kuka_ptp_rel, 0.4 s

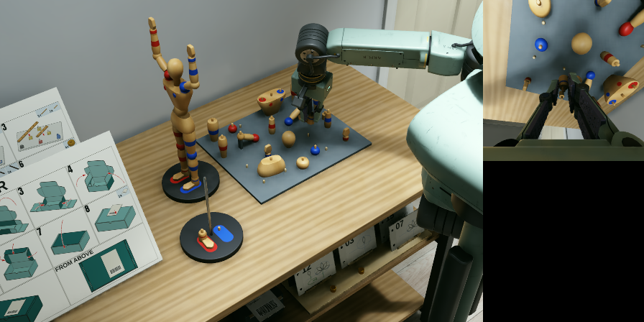R joints 63 99 -89 105 -96 87 -72, 757 -130 87, 19 -18 -97, 90 42 10, 16. Torso joints 605. Base. Camera -206 700 1058, 63 -40 -66, -57 -82 -5

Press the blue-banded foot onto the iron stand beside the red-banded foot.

PTP_REL {A1 -2.08, A2 0.55, A3 4.22, A4 2.06, A5 6.48, A6 3.34, A7 34.27}
GRIP(0.0)
